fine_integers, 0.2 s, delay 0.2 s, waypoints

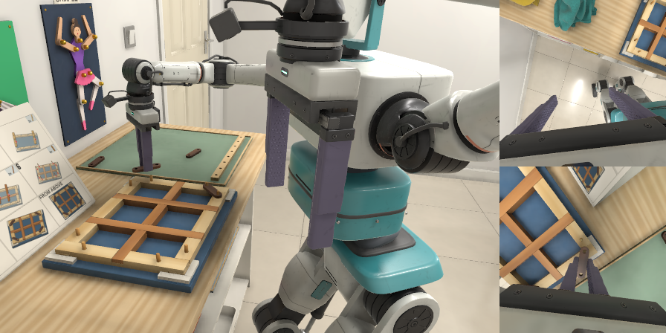R 459 -340 84, 0 0 -100, 30 -95 0, 21. L 300 322 313, 0 0 -100, 0 -100 0, 128. Base. Camera 467 687 537, -26 -87 -41, -96 28 3
45889,-34040,8439,-31025,-4721,19,2075,30049,32234,31301,-31412,-26,-31,12800,0,0,0

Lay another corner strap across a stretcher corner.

47194,-32348,7843,-31102,-4179,18,0,30044,32235,31295,-31420,-27,-23,12800,-1,2,3
